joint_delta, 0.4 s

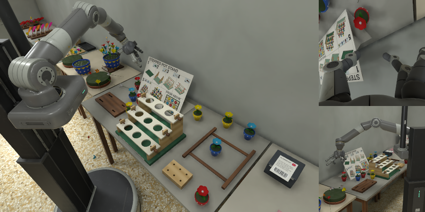R joints -73 68 16 57 -68 66 -9, 304 730 215, 45 7 -89, -14 99 1, 63, tips 0 -44 176, 30 125 157, 0 42 178, -30 125 157. Torso joints 927. Base. Camera 583 -584 856, -9 77 -63, 100 7 -6

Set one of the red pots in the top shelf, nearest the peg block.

R560517554518580490514501t500500500i500500500m500500500r500500500 B500500500
